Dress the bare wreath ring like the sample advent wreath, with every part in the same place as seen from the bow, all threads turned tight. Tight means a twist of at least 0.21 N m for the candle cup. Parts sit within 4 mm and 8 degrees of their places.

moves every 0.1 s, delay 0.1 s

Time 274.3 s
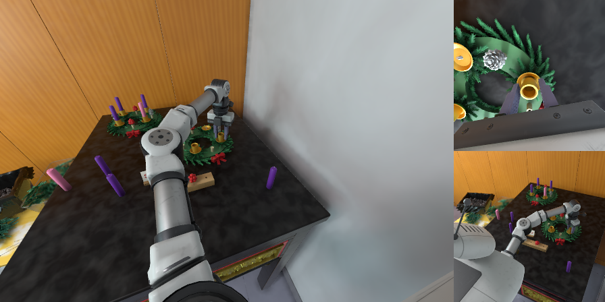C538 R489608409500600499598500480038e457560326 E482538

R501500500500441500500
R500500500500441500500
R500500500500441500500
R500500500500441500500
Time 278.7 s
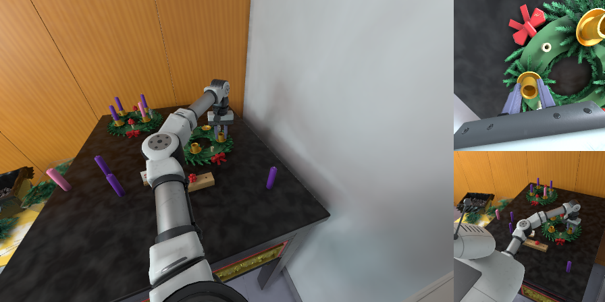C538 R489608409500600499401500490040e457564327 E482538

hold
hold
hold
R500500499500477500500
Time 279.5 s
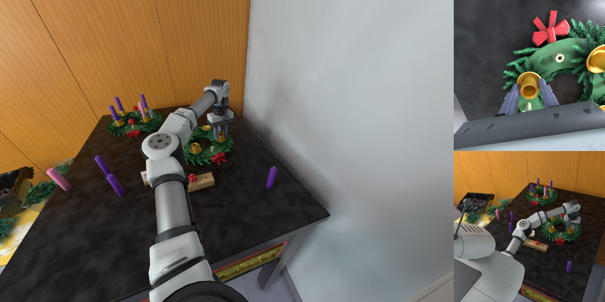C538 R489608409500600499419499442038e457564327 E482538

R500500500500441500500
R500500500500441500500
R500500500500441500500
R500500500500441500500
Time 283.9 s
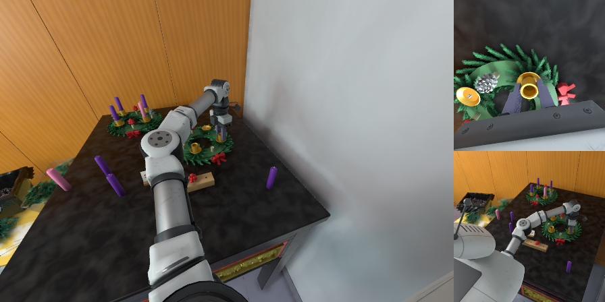C538 R489609409500600499550499413030e457562326 E482538

R500499500500559500500
R500499500500559500500
R500499500500559500500
R500499500500559500500
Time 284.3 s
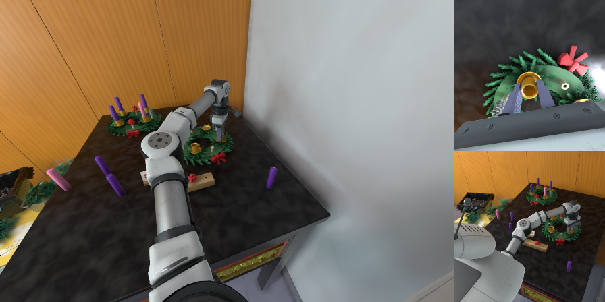C538 R489609409500600499469499405030e457563326 E482538

R500499500500559500500
R500499500500559500500
R500499500500555500510
R500499500500536500508
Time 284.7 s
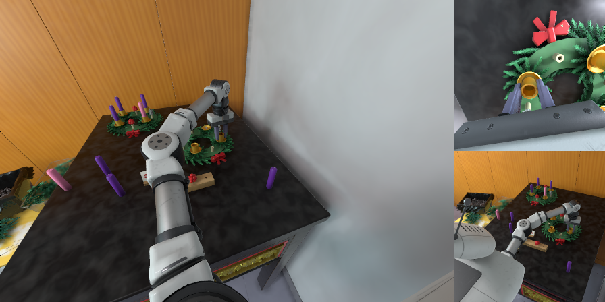C538 R489609409500600499405500469030e457564327 E482538

R500499500500515500500
hold
hold
hold
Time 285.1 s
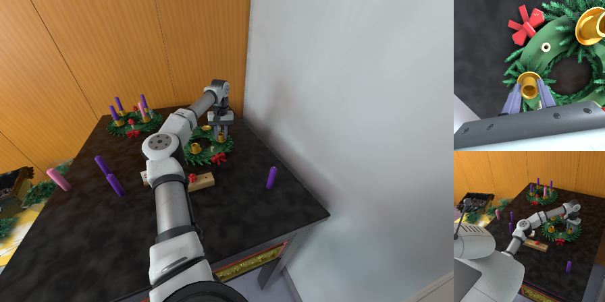C538 R489608409500600499400500491039e457564327 E482538

hold
hold
R500500499500477500500
R500500499500453500500
R500500500500442500500
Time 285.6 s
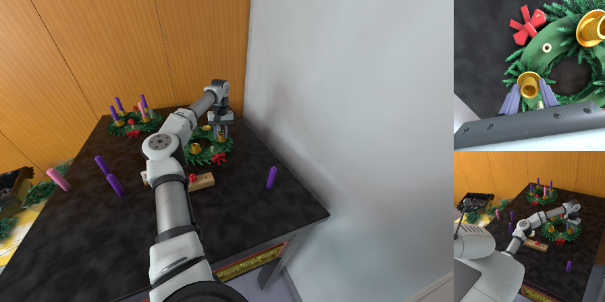C538 R489608409500600499402500480038e457564327 E482538

R500500500500441500500
R500500500500441500500
R500500500500441500500
R500500500500441500500
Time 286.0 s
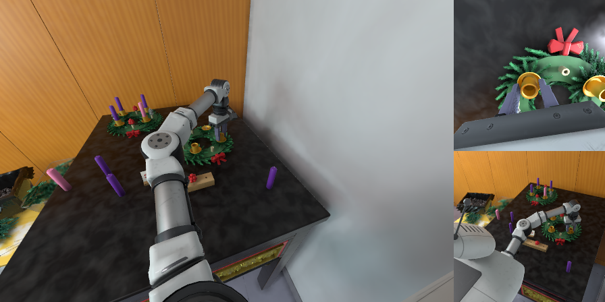C538 R489608409500600499449499414038e457563326 E482538

R500500500500441500500
R500500500500441500500
R500500500500441500500
R500500500500441500500
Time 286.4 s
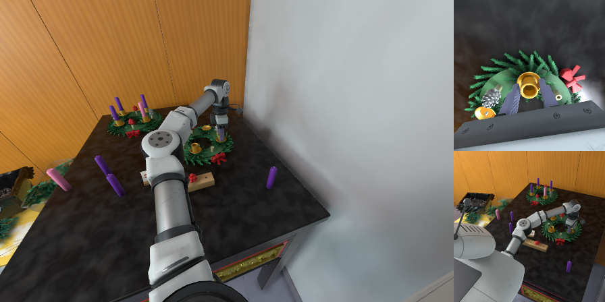C538 R489608409500600499540499408038e457562326 E482538

R500500500500441500500
R501500500501441500500
R501500500501441500500
R500500500500442500500
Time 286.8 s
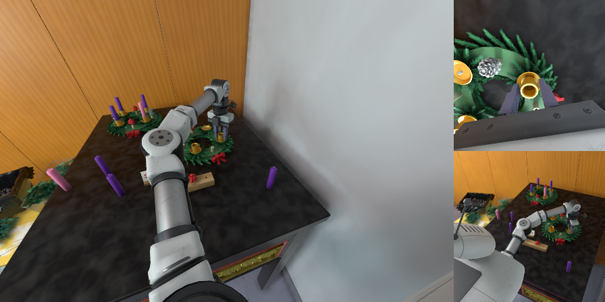C538 R490608409500600499591500458038e457561326 E482538

R499500500500442500500
R500500500500441500500
R500500500500441500500
R500500500500441500500
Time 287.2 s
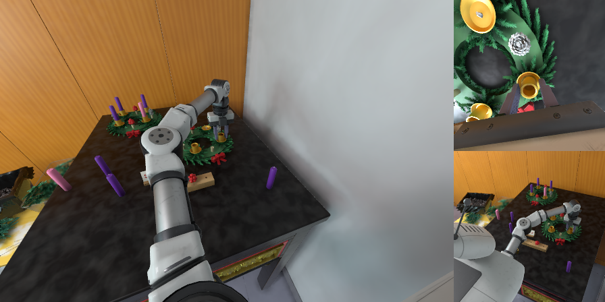C538 R489608409500600499587501549038e458559326 E482538

R500500500500441500500
R500500500500441500500
R500500500500441500500
R501500500500441500500
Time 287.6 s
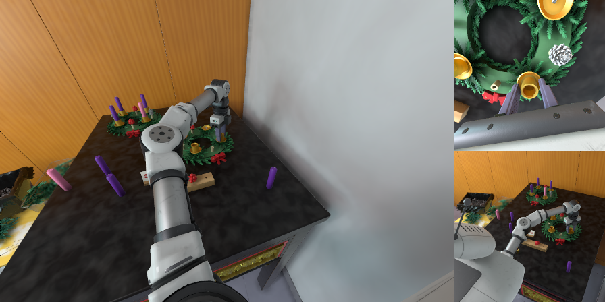C538 R489609409500600499532501595038e458558325 E482538

R500500500500441500500
R500500500500441500500
R500500500500445500488
R501500500500465500500
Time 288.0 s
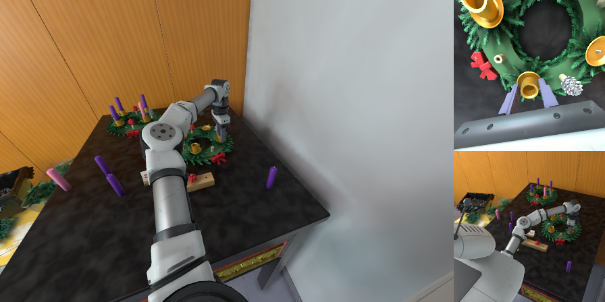C538 R489608409500600499451501587038e458556325 E482538

hold
hold
R500500500500504500500
R500500500500524500500
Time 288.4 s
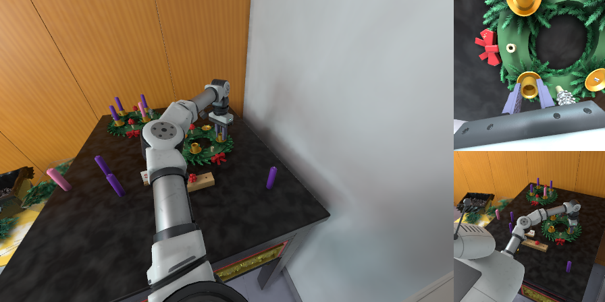C538 R489608409500600499427500568030e459555325 E482538

R500500500500545500496
R500500500500557500500
R500500500500559500500
R500500500500559500500
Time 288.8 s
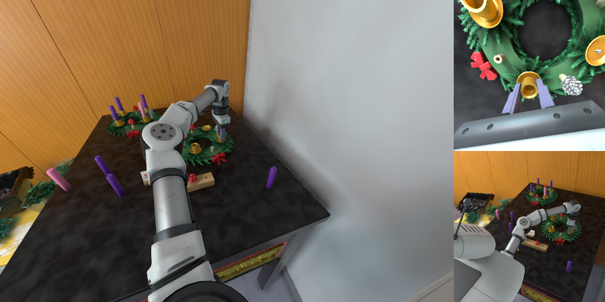C538 R489608409500600499471501596030e458556325 E482538

R500500500500558500500
R500500500500559500500
R500500500500559500500
R500500500500559500500
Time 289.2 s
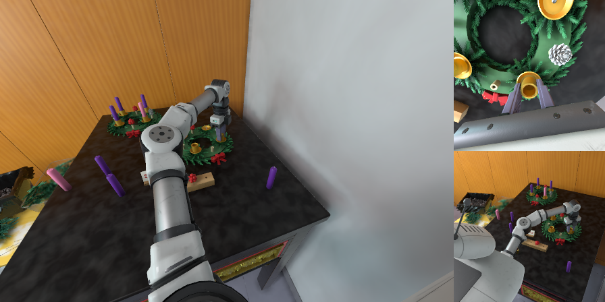C538 R489609409500600499551501586030e458558325 E482538

R500500500500559500500
R500500501500559500500
R500500501500559500500
R500499500500559500500
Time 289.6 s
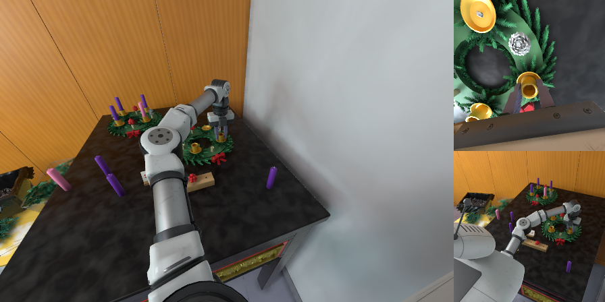C538 R489609409500600499600500509030e457560326 E482538

R500499500500559500500
R500499500500559500500
R500499500500559500500
R500499500500559500500
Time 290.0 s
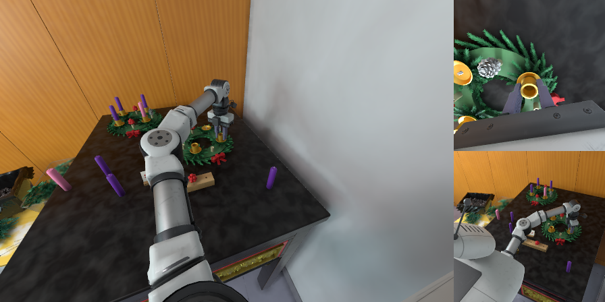C538 R489609409500600499580500440030e457561326 E482538

R500499500500559500500
R500499500500559500500
R500499500500559500500
R500499500500559500500
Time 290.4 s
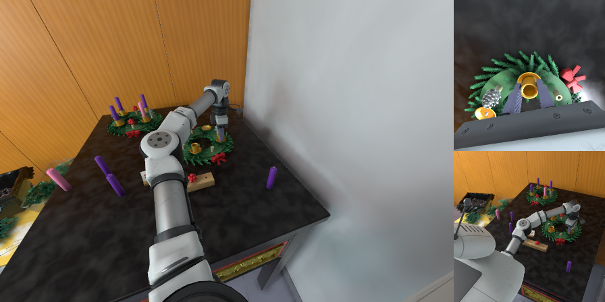C538 R489609409500600499509499400030e457562326 E482538

R500499500500559500500
R500499500500559500500
R500499500500559500500
R500499500500559500500
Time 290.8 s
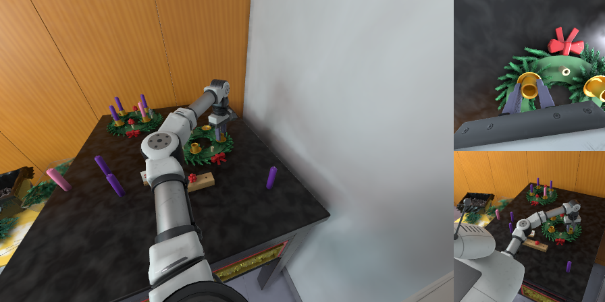C538 R489609409500600499432499427030e457564326 E482538

R500499500500555500510
R500499500500536500508
hold
hold
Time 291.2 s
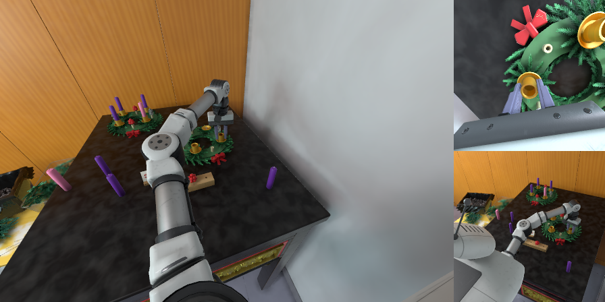C538 R489609409500600499400500491033e457564327 E482538

R500500500500500500500
hold
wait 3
R500500500500478500500
R500500500500456500500
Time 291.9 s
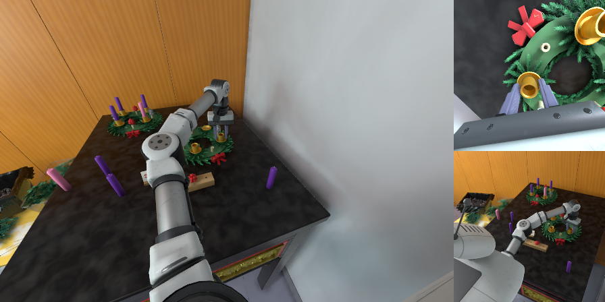C538 R489608409500600499400500492038e457564327 E482538

R500500500500446500500
R500500500500445500500
R500500500500445500500
R500500500500445500500
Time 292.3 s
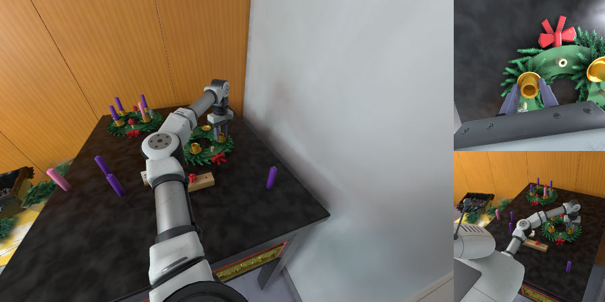C538 R489608409500600499428499431038e457563327 E482538

R500500500500445500500
R500500500500445500500
R500500500500445500500
R500500500500445500500
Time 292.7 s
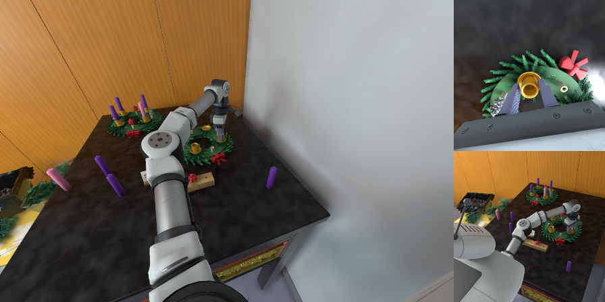C538 R489608409500600499498499400038e457562326 E482538

R500500500500445500500
R500500500500445500500
R500500500500445500500
R500500500500445500500
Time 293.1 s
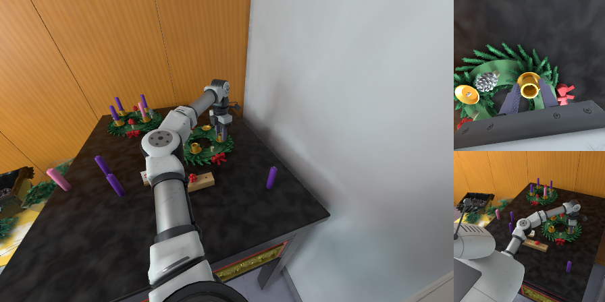C538 R489609409500600499576500435038e457561326 E482538

R500500500500445500500
R500500500500445500500
R500500500500445500500
R501499500500445500500
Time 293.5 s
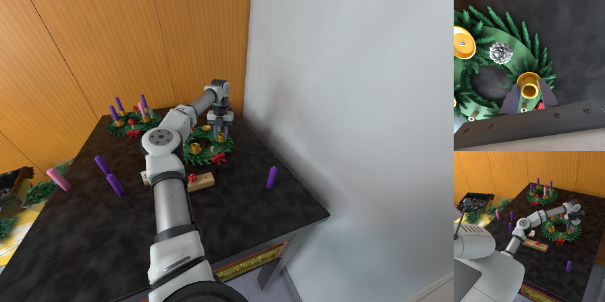C538 R489609409500600499600500498038e457560326 E482538

R500499500500445500500
R500500500500445500500
R500500500500445500500
R500500500500445500500
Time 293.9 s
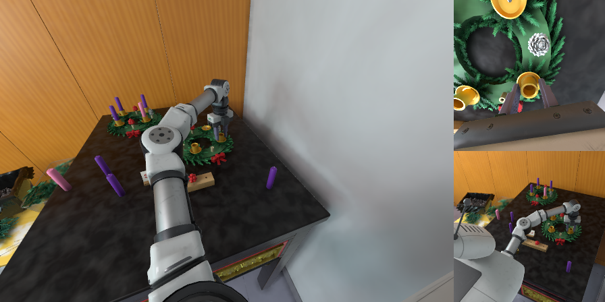C538 R489608409500600499573501569038e458559326 E482538

R500500500500445500500
R500500500500445500500
R500500500500445500500
R501500500500445500500
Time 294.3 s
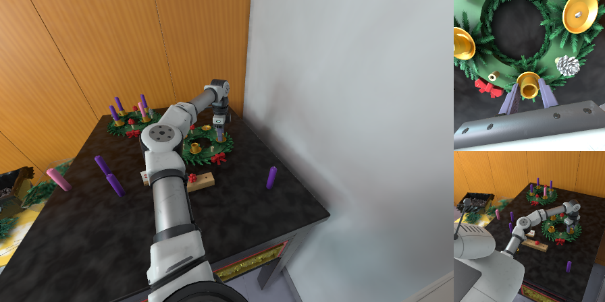C538 R489608409500600499503501600038e458557325 E482538

R500500500500445500500
R500500500500449500462
R500500500500467500500
hold
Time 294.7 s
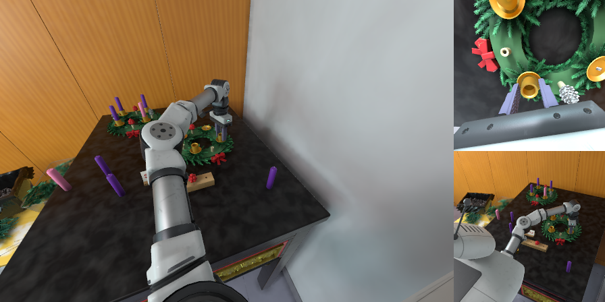C538 R489608409500600500428500569037e458555325 E482538

hold
R500500500500505500500
R500500500500524500500
R500500500500545500500
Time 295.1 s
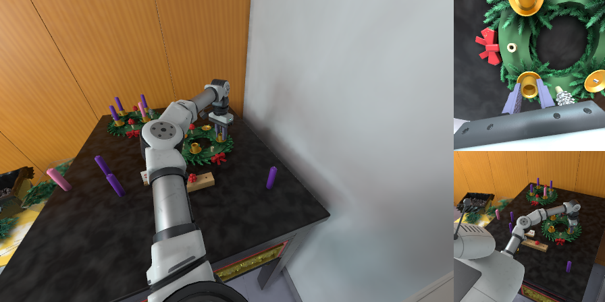C538 R489608409500600500426500567030e458555325 E482538

R500500500500556500500
R500500500500558500500
R500500500500559500500
R500500500500559500500
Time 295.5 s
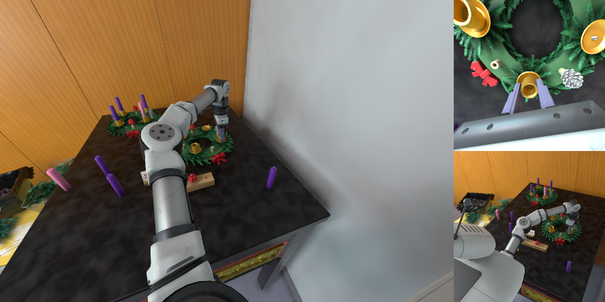C538 R489608409500600499488501599030e458557325 E482538

R500500500500559500500
R500500500500559500500
R500500500500559500500
R500500500500559500500
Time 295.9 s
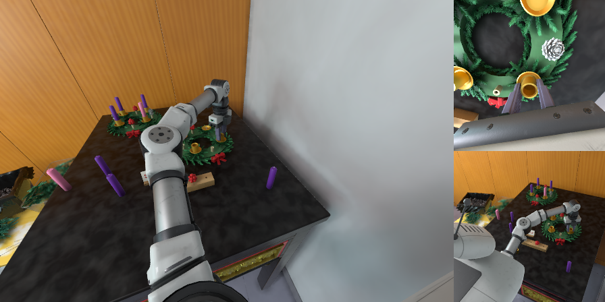C538 R489608409500600499573500568030e457559326 E482538

R500500500500559500500
R500500500500559500500
R500500501500559500500
R500500501500559500500
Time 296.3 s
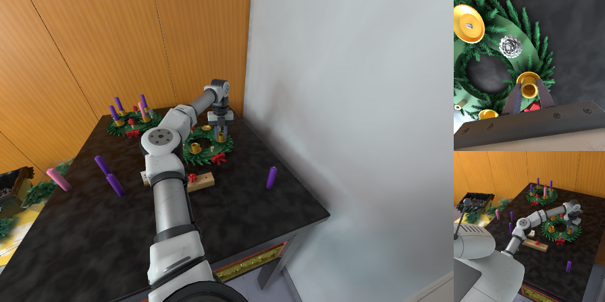C538 R489608409500600499600500501030e457560326 E482538

R500500500500559500500
R500500500501559500500
R500500500500559500500
R500500500500559500500
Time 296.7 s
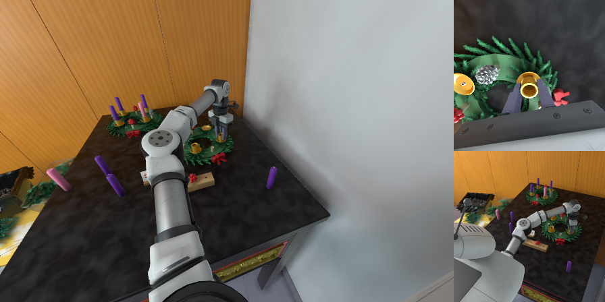C538 R489608409500600499568499427030e457561326 E482538

R500500500500559500500
R500500500500559500500
R500500500500560500500
R500500500500559500500
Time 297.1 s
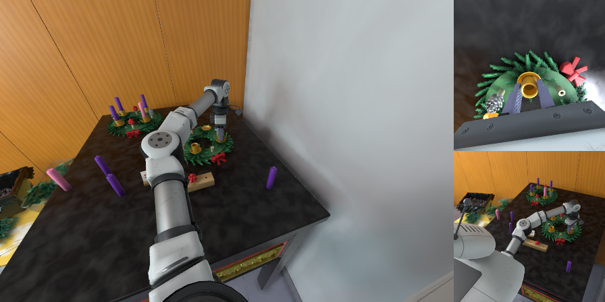C538 R489608409500600499482499402031e457563326 E482538

R500500500500548500500
R500500500500537500500
R501500499500532500500
R500500499500530500500
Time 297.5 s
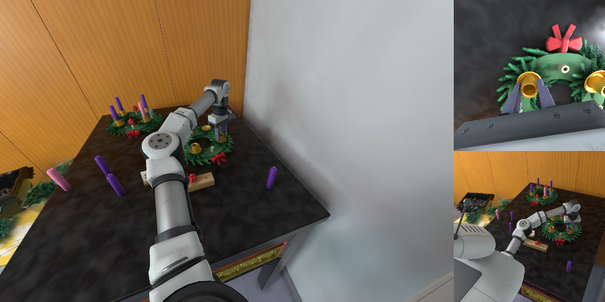C538 R489608409500600499431499428031e457563327 E482538

R500500500500530500500
R500500500500529500500
R500500500500530500500
R500500500500529500500
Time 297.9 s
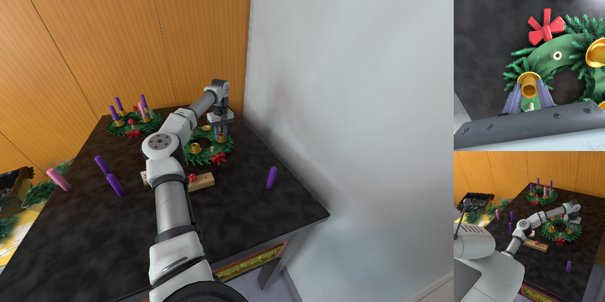C538 R489608409500600499405500467030e457564327 E482538

R500500500500518500500
R500500500500507500500
hold
hold
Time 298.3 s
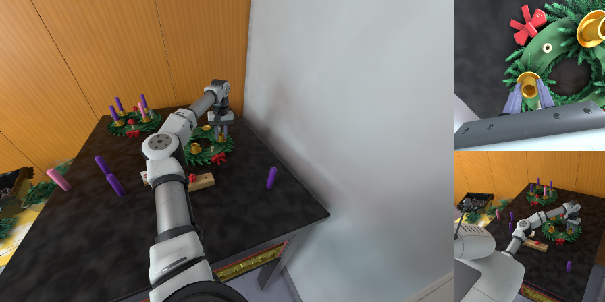C538 R489608409500600499401500488029e457564327 E482538

R500500500500500500511
hold
hold
hold
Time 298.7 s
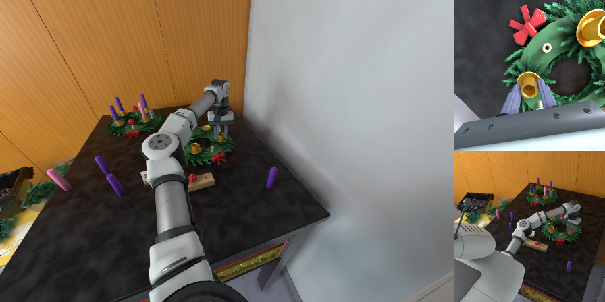C538 R490608409500600499401500489040e457564327 E482538

hold
hold
R499488498
R498476495500498500510
R494472483500488500500
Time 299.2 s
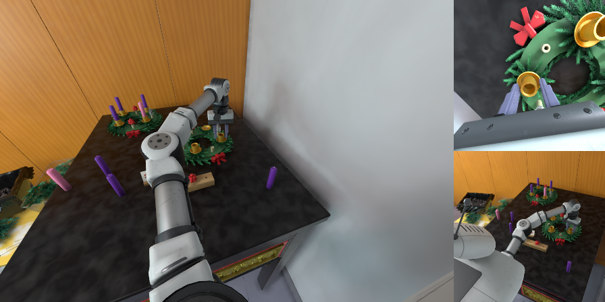C538 R489604408500600500401500488040e457562326 E482538

R489479469500476500500
R483486459500471500500
R482491453499470500500
R481495450499469500500
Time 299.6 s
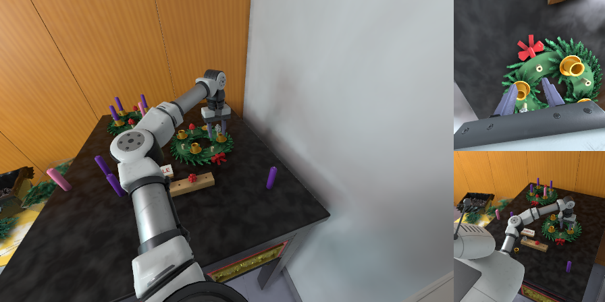C538 R483597393500600500412499453050e441557316 E482538

R481497449499468500500
R481498448500467499500
R481497448500466499500
R481497449499467500500
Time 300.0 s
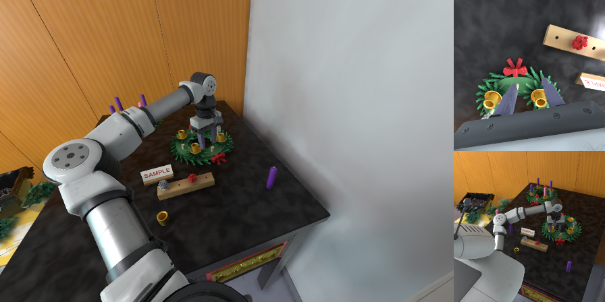C538 R477596375500600500437500422050e428555304 E482538

R481497449499469500500
R481500450499470500500
R482502452499472499500
R486506462499475499500
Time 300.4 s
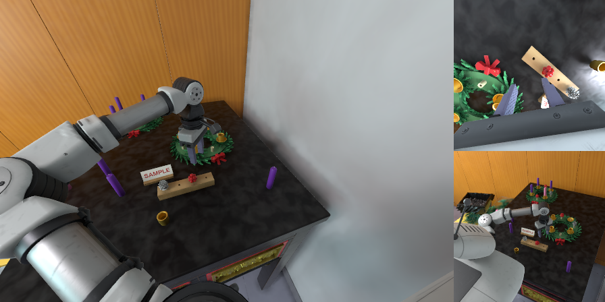C538 R469595355499600500477500403050e417551286 E482538

R491509474500479500500
R496508487499487500500
hold
hold
